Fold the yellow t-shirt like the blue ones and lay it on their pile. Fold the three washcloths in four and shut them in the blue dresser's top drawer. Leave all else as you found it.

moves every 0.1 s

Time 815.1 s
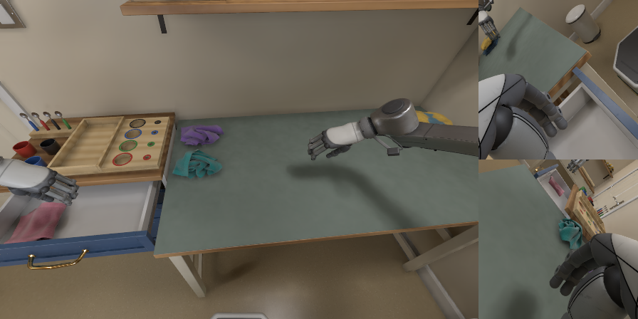C546 R572623371485595529401487493042t514521634i525580635m507580635r489580631e639550289 L371622327498599515400498499039t514477634i525422636m507422635r488421631e348528250 E500546

hold
hold
R483498491499504502500t500501500i500498500m500498500r500498500 L503496502501499498500t500501500i500499500m499499500r500499500
R465497484498508505500t500503500m500499500 L505492505502499497500t500503500i500497500m499497500r500497500
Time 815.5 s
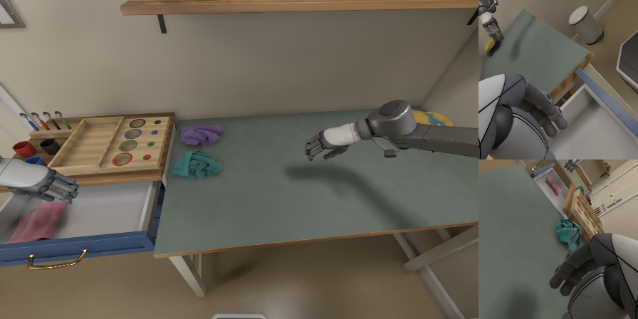C546 R567622369485595529401485497041t514522634i525579635m507579635r489579631e639549289 L372621328501599516400501498040t514477634i525421636m506421635r488421631e348528250 E500546

R457496481498509506500t501512498i499493499m500496499 L506490506503499496500m500497500
R457496482499509506500t500501500i500499500m500499500 L506490506503498496500
R457497483499509506500i500501500 L506491506503498496500
R458498484498509506500t499495501 L507490506503499496500
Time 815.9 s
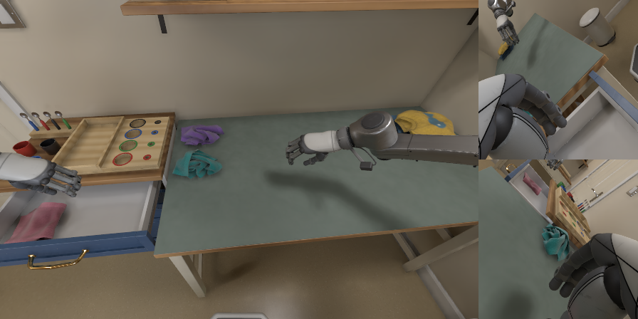C546 R548621362481594529403477511036t514525634i525577635m507577635r489578631e639549290 L375617331506598520400507496044t514479634i525419636m507419635r488418631e348528250 E500546

R458498486498509506500m500501500 L507490506503499496500
R458498487498509506500 L507490506502499496500
R458499488498509506500 L506490505502498496500
R459499490498509506500 L506491505503498496500
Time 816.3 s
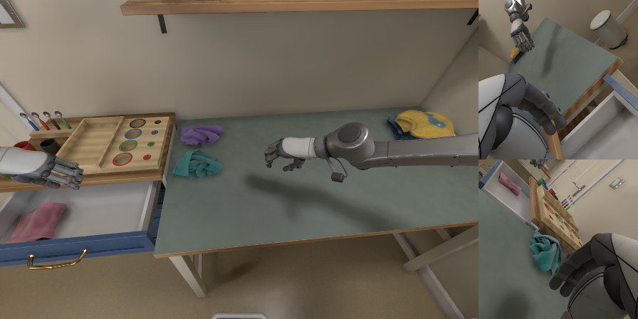C546 R530621358477593528408470525038t514524634i525577635m507578635r489578631e634548297 L378613334511597523401513494045t514479634i525419636m507419635r488418631e349527249 E500546

R459499493498509506500 L507491505503499495500
R459499495499509506500 L507490505503499496500
R459499497499509506500 L507490505502499496500
R459500499500510506500 L507490505502499496500
